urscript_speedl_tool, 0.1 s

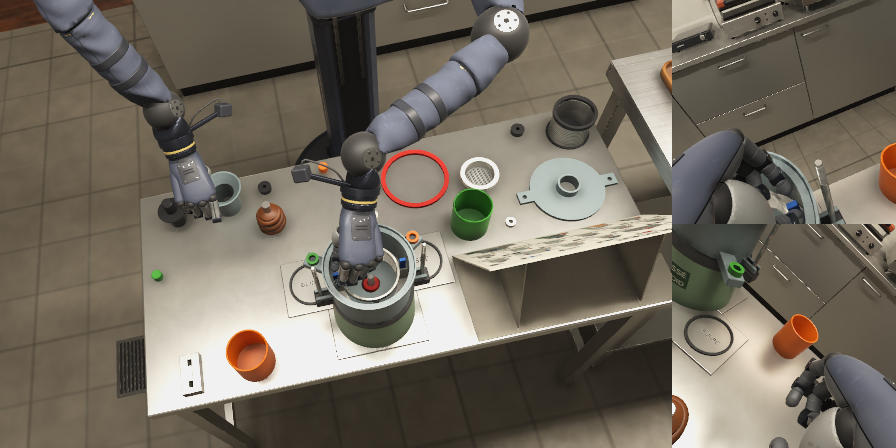R -340 1007 592, 0 100 0, 32 0 -95, 17, tips 17 24 107, 17 70 108, 6 44 74, -10 40 66, -22 39 59. L -89 954 415, -33 93 -14, -20 8 98, 6, tips 15 -32 124, 15 -62 125, 7 -44 74, -10 -41 65, -21 -39 59. Base. Camera 1178, -8 88 47, 100 9 0

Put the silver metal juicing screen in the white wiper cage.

speedl(in_tool([0.000, 0.000, 0.000, 0.00, 0.00, 0.00]), a=5) # right
rq_move(208) # right
set_thumb([0.000, 0.000, 0.000]) # right
set_index([0.000, 0.000, 0.000]) # right
set_middle([0.000, 0.000, 0.000]) # right
set_ring([0.000, 0.000, 0.000]) # right
set_little([0.000, 0.000, 0.000]) # right
speedl(in_tool([0.034, -0.006, -0.095, 0.00, 0.00, 0.00]), a=5) # left
rq_move(239) # left
set_thumb([0.000, 0.000, 0.000]) # left
set_index([0.000, 0.000, 0.000]) # left
set_middle([0.000, 0.000, 0.000]) # left
set_ring([0.000, 0.000, 0.000]) # left
set_little([0.000, 0.000, 0.000]) # left
set_base([0.000, 0.000, 0.00])
